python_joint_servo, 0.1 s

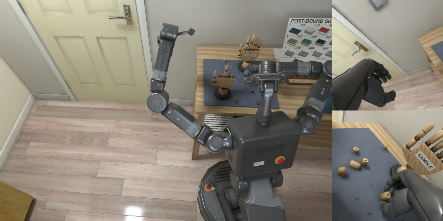R joints 136 44 -96 123 -106 82 -101, 535 -124 816, 0 0 -100, 100 3 0, 29, tips 15 25 124, 21 69 126, 4 68 126, -13 70 122, -28 72 109. L joints 150 48 -70 70 83 -109 21, 567 353 1101, 0 0 -100, -100 0 0, 29, tips 15 -25 124, 21 -69 125, 4 -69 125, -12 -70 122, -28 -72 109. Torso joints 64. Base. Camera -347 490 1917, 56 -6 -83, -16 -99 -4
right.servo_j([2.370, 0.764, -1.668, 2.142, -1.856, 1.427, -1.762])
right.gripper.move(0.029)
right.move_thumb(0.015, 0.025, 0.124)
right.move_index(0.021, 0.069, 0.126)
right.move_middle(0.004, 0.068, 0.126)
right.move_ring(-0.013, 0.070, 0.122)
right.move_little(-0.028, 0.072, 0.109)
left.servo_j([2.611, 0.835, -1.217, 1.228, 1.451, -1.905, 0.373])
left.gripper.move(0.029)
left.move_thumb(0.015, -0.025, 0.124)
left.move_index(0.021, -0.069, 0.125)
left.move_middle(0.004, -0.069, 0.125)
left.move_ring(-0.012, -0.070, 0.122)
left.move_little(-0.028, -0.072, 0.109)
torso.move(0.064)
base.move(0.000, 0.000, 0.000)

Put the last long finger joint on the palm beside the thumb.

right.gripper.move(0.017)
right.move_thumb(0.015, 0.033, 0.125)
right.move_index(0.022, 0.065, 0.126)
right.move_middle(0.003, 0.064, 0.126)
right.move_little(-0.027, 0.072, 0.109)
